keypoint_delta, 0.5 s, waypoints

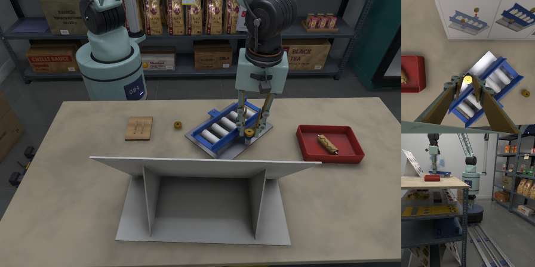R 154 574 595, 0 100 0, -99 0 16, 32. Base. Camera 1495, 0 71 70, 100 -1 0

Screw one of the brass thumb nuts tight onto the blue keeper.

R499501500491499540511499460 B500500500
